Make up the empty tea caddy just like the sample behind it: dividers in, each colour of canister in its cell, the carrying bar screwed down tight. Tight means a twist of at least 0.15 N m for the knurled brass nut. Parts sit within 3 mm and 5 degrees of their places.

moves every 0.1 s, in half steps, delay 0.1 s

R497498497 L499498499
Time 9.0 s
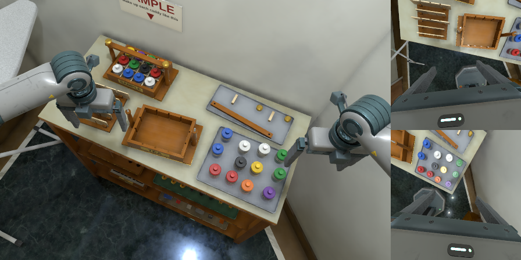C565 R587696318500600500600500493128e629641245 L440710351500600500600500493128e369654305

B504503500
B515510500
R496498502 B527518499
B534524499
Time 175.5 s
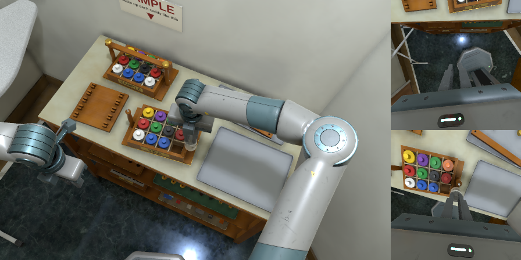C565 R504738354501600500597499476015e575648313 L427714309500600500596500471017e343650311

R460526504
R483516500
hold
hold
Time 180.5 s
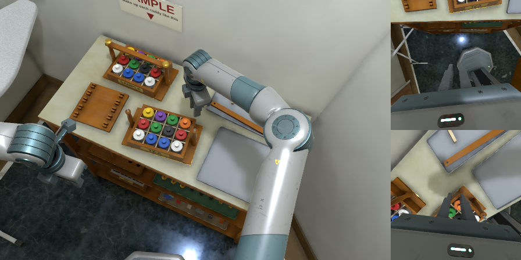C565 R512750388500600500530500405027e561660322 L427714310500600500596500471017e343650311

R544514526500546500500
R544514526501546499500
R549514524501546499500
R550514523503546500500
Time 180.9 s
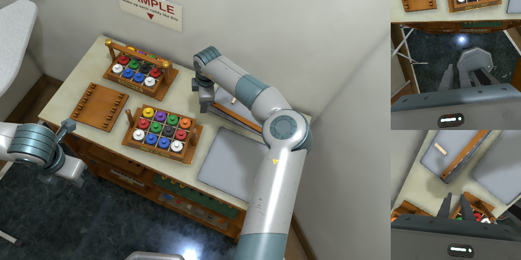C565 R519752393500600499503499400027e561662322 L427714310500600500596500471017e343650311

R553516520501544501500
R553518517500544500500
R554520516500546500500
R554522516501546499500
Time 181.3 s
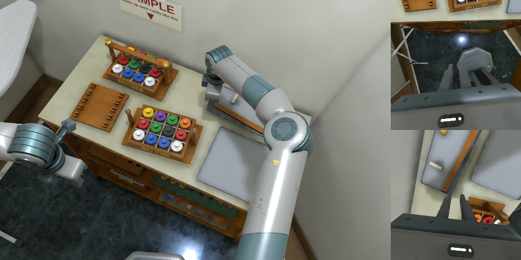C565 R528755397500600500476500403027e562665322 L427714309500600500596500471017e343650311

R555528514501542499500
R555534512501538499500
R545538508500528500500
R533538504
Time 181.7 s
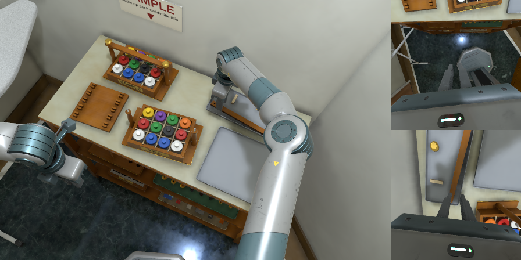C565 R537760400500600500452500412027e564669322 L427714309500600500596500471017e343650311

R516528498500506500500
hold
hold
R500498497
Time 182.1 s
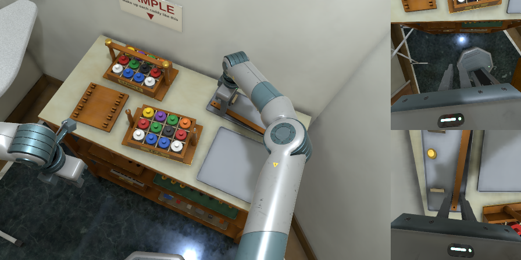C565 R541766400500600499446499416027e564673322 L427714310500600500596500471017e343650311

hold
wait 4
R497496497
hold
hold
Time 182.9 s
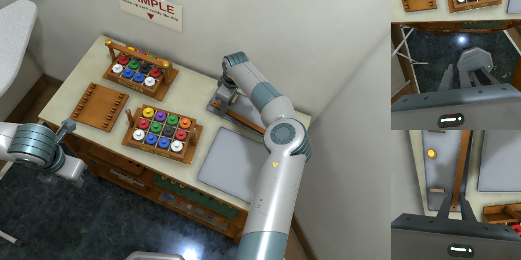C565 R541766400500600500446500416027e564673322 L427714309500600500596500471017e343650311

R500498497
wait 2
R501510496
R501522496503502500500
R501528496
